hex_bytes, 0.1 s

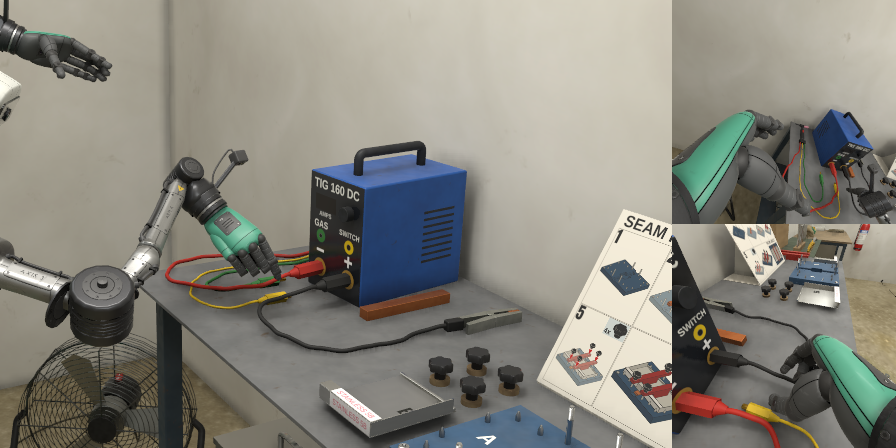R -95 582 1571, 47 84 28, 52 -1 -86, 19, tips 15 23 125, 15 70 126, 6 43 75, -10 40 66, -22 39 60. L -488 283 1856, 73 49 -47, -55 2 -83, 96, tips 15 12 123, 21 -106 124, 4 -106 125, -13 -107 122, -28 -104 102. Base. Camera 663, 1 30 95, 100 -4 0

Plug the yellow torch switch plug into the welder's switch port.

7EA7FC821800800800CDC800800800800800800800800800800800800800800800800800800800800800000800800800800800800800800800800800800800800800800800800
